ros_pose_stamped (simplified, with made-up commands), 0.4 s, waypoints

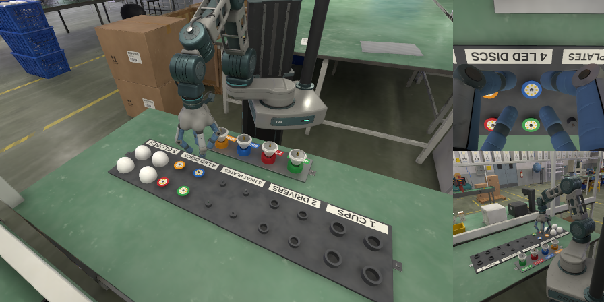R 354 -331 103, -1 1 -100, 97 23 -1, 47, tips 0 -33 158, 33 0 157, 0 33 158, -33 0 158. Base. Camera 926 -265 575, -75 3 -66, 7 100 -3
pose: {position: {x: 0.3543, y: -0.3306, z: 0.1032}, orientation: {x: -0.622, y: -0.783, z: -0.001, w: 0.005}}
gripper: {position: 0.0468}
thumb: {thumb_x: 0.0000, thumb_y: -0.0327, thumb_z: 0.1577}
index: {index_x: 0.0329, index_y: 0.0000, index_z: 0.1574}
middle: {middle_x: 0.0000, middle_y: 0.0330, middle_z: 0.1576}
ring: {ring_x: -0.0332, ring_y: 0.0000, ring_z: 0.1576}
base: {forward: 0.0000, left: 0.0000, turn_left: 0.000}

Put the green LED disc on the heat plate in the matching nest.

pose: {position: {x: 0.4537, y: -0.3861, z: 0.0662}, orientation: {x: -0.622, y: -0.783, z: 0.000, w: 0.000}}
gripper: {position: 0.0474}
thumb: {thumb_x: 0.0000, thumb_y: -0.0324, thumb_z: 0.1572}
index: {index_x: 0.0328, index_y: 0.0000, index_z: 0.1580}
middle: {middle_x: 0.0000, middle_y: 0.0334, middle_z: 0.1577}
ring: {ring_x: -0.0335, ring_y: 0.0000, ring_z: 0.1574}
